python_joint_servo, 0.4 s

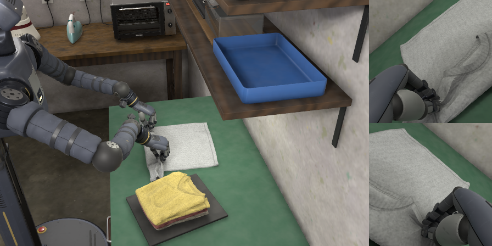R joints 65 28 -100 98 23 -60 90, 540 -40 827, 3 11 -99, 100 7 4, 0, tips 14 39 125, 19 53 126, 3 52 126, -12 47 122, -27 49 109. L joints 23 41 -44 105 28 -56 37, 523 176 825, 1 -11 -99, -98 21 -3, 0, tips 16 -41 126, 22 -54 127, 4 -51 127, -13 -47 121, -28 -49 109. Torso joints 746. Base. Camera 387 -1309 1856, 17 81 -56, 98 -22 -2
right.servo_j([1.130, 0.489, -1.738, 1.702, 0.401, -1.050, 1.574])
right.gripper.move(0.000)
right.move_thumb(0.014, 0.039, 0.125)
right.move_index(0.019, 0.053, 0.126)
right.move_middle(0.003, 0.052, 0.126)
right.move_ring(-0.012, 0.047, 0.122)
right.move_little(-0.027, 0.049, 0.109)
left.servo_j([0.398, 0.722, -0.768, 1.832, 0.488, -0.985, 0.646])
left.gripper.move(0.000)
left.move_thumb(0.016, -0.041, 0.126)
left.move_index(0.022, -0.054, 0.127)
left.move_middle(0.004, -0.051, 0.127)
left.move_ring(-0.013, -0.047, 0.121)
left.move_little(-0.028, -0.049, 0.109)
torso.move(0.746)
base.move(0.000, 0.000, 0.000)

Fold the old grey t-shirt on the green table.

right.servo_j([1.150, 0.505, -1.740, 1.768, 0.389, -1.100, 1.594])
right.move_thumb(0.017, 0.064, 0.115)
right.move_index(0.019, 0.038, 0.120)
right.move_middle(0.004, 0.043, 0.122)
left.servo_j([0.387, 0.742, -0.754, 1.886, 0.478, -1.001, 0.665])
left.move_thumb(0.018, -0.066, 0.115)
left.move_index(0.020, -0.038, 0.121)
left.move_middle(0.004, -0.043, 0.122)
left.move_ring(-0.013, -0.048, 0.122)
torso.move(0.748)
